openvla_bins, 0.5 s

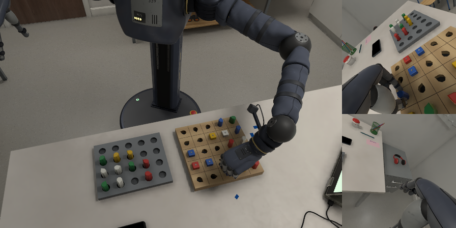R -477 -210 757, -1 63 78, -30 74 -60, 96, tips 15 -12 123, 21 106 124, 4 106 125, -13 107 122, -28 104 102. L 185 174 803, -1 62 79, 95 -25 20, 7, tips 15 -30 125, 16 -59 126, 7 -45 63, -10 -42 56, -22 -41 51. Camera 1526, 1 -63 -78

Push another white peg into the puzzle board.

128 128 128 128 128 128 255 128 128 128 128 128 128 128 128 128 128 128 128 128 128 128 106 111 107 126 132 135 56 128 135 128 127 118 128 128 128 132 128 130 132 127 128 130
